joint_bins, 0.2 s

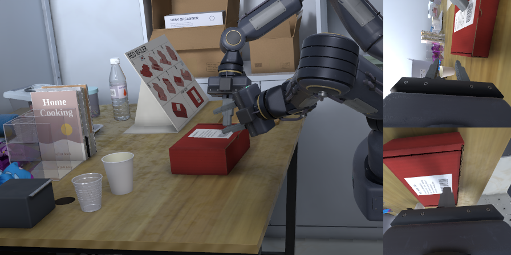R joints -4 39 16 89 -7 51 -70, 511 -26 850, 3 42 -91, -100 1 -3, 0. L joints 63 44 79 142 22 -46 19, 468 142 902, 89 -32 -33, -35 0 -94, 40. Torso joints 387. Base. Camera 21 1565 1296, 34 -90 -26, -94 -32 -10

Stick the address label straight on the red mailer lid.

141 113 131 123 132 148 116 93 128 128 128 128 128 128 128 93 128 128 128 128
